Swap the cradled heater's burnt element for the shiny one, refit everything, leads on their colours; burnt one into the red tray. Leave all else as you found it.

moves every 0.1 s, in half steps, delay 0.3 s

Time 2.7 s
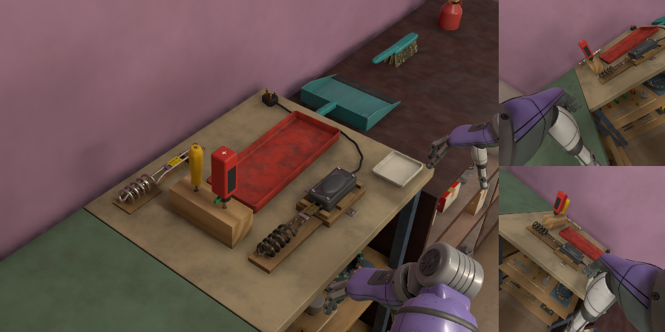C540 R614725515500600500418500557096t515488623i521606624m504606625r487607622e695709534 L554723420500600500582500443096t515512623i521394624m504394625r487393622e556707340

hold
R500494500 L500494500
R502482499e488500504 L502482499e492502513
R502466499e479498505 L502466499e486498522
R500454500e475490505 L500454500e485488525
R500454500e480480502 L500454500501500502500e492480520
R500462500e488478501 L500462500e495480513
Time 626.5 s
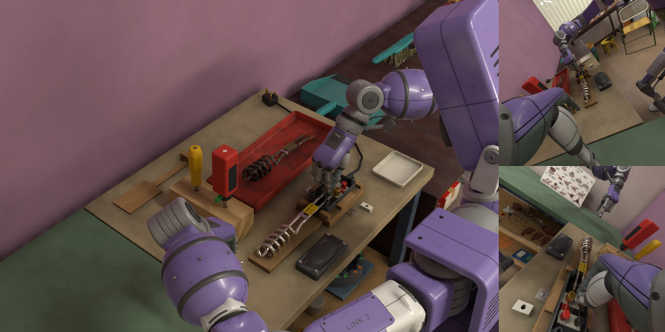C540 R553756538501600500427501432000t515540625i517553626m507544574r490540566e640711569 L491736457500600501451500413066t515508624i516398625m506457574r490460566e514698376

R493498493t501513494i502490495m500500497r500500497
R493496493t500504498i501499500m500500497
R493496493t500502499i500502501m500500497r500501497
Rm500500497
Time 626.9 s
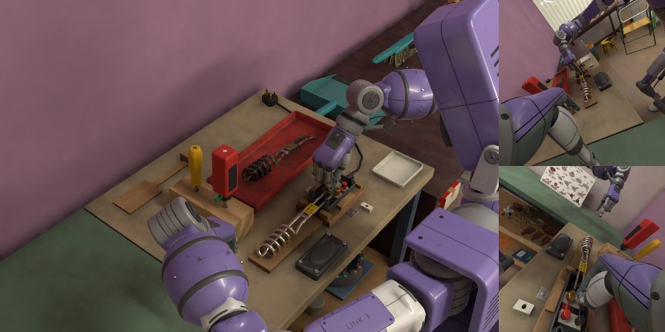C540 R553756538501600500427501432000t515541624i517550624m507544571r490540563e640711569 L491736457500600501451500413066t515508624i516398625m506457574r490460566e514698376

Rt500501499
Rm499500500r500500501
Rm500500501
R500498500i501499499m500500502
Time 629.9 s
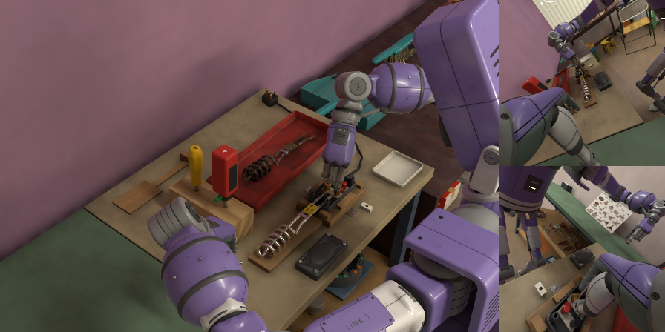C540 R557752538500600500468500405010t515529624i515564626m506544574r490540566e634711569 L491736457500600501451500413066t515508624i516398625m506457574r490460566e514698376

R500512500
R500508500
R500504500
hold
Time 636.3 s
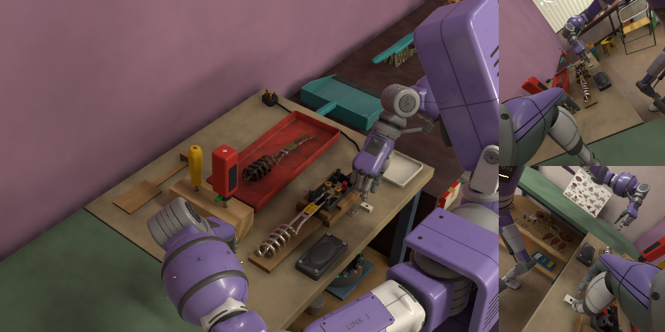C540 R575756534500600500437500423012t516528625i515565626m506543574r490541566e660710568 L491736457500600501451500413066t515508624i516398625m506457574r490460566e514698376

R500526500
R500508500
Rt499501499
hold
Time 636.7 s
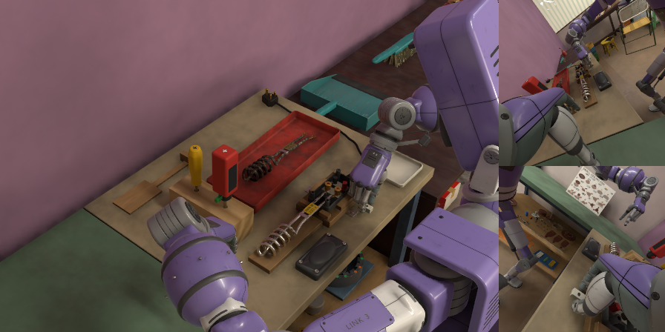C540 R575766534500600500438500422012t516528625i515565626m506543574r490541566e659713567 L491736457500600501451500413066t515508624i516398625m506457574r490460566e514698376

Rt499505500i500497500
Ri500495500
Rt500504500i500495500
R500502500t500506500i500494500
Ri501494500
Rt500505500i501494500
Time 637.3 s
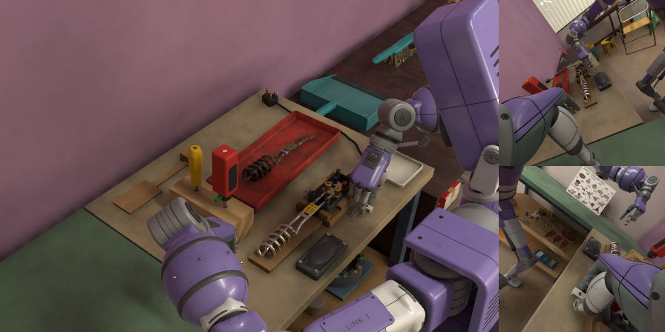C540 R575766534500600500438500422007t515531625i515564626m506543574r490541566e659713567 L491736457500600501451500413066t515508624i516398625m506457574r490460566e514698376

Rt500505498i501494498
Rt501512495i502488495m500500497r500500498
Rt502519492i503482492r500500497
Rt502520493m500500497
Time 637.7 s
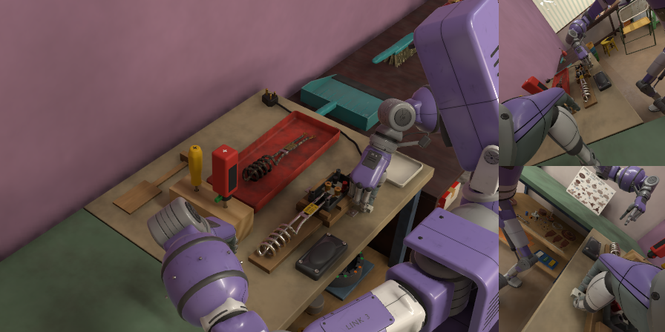C540 R575765534500600500438500422003t515533625i516559627m506543574r490541566e659713567 L491736457500600501451500413066t515508624i516398625m506457574r490460566e514698376

Ri503482493m500500497r500500497
Rm500500497r500500497
Rm500500497
Rm500500497r500501497
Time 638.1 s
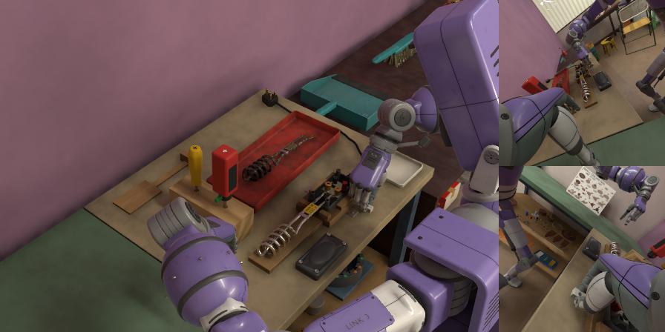C540 R575766533500600500438500422001t515535624i516558625m507543571r490541563e659713567 L491736457500600501451500413066t515508624i516398625m506457574r490460566e514698376

hold
Rm500500497r500501497
hold
Rm500500497r500501498
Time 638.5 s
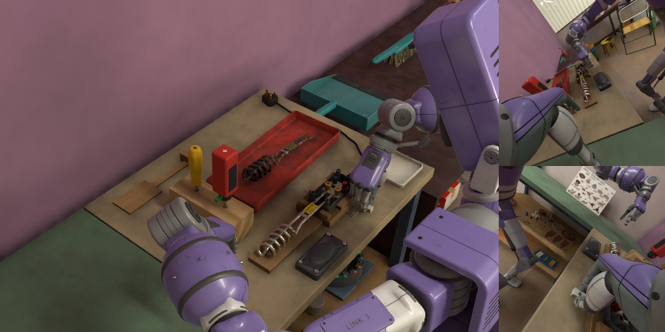C540 R575766534500600500438500422001t515535624i516558625m507544568r490541559e659713567 L491736457500600501451500413066t515508624i516398625m506457574r490460566e514698376

hold
R500498500
R500494500m500501499r500501499
R500490500
R500484500
R500476500
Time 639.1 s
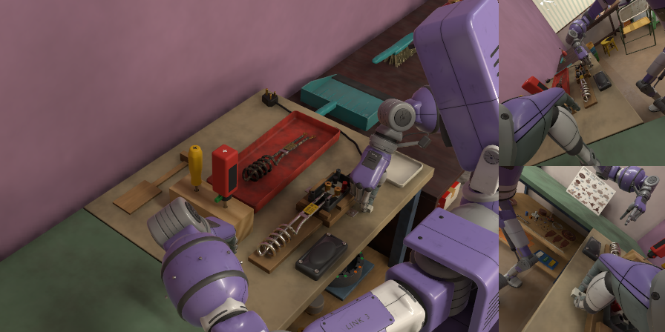C540 R575766534500600500438500422001t515535624i516558626m507544564r490543556e659713567 L491736457500600501451500413066t515508624i516398625m506457574r490460566e514698376

R500468500
R500462500
R494454499
R474452501
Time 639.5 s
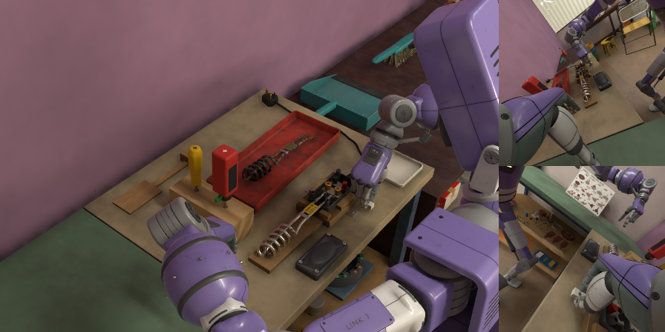C540 R575762534500600500438500422001t515535624i516558626m507545563r490543555e659712567 L491736457500600501451500413066t515508624i516398625m506457574r490460566e514698376

R450456501
R422474503500502500500e422496510
R405492503e407498506
R413500501
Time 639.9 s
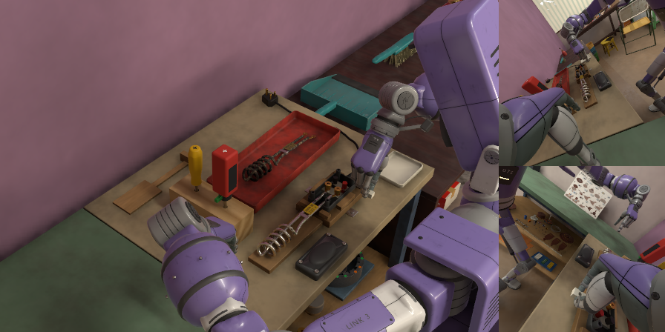C540 R572753534500600500438500422001t515535624i516558626m507545563r490543555e657710568 L491736457500600501451500413066t515508624i516398625m506457574r490460566e514698376

R435504501
R462510502
R484514501
R496512501
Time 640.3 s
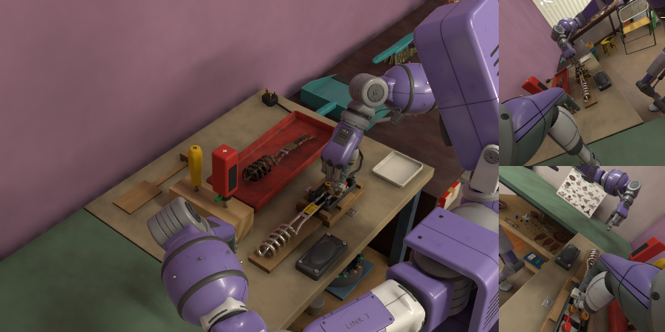C540 R555749534501600500437500422001t515535624i516558626m507545563r490543555e639709569 L491736457500600500451500413066t515508624i516398625m506457574r490460566e514698376

hold
hold
hold
R501500502501502502500t503518494
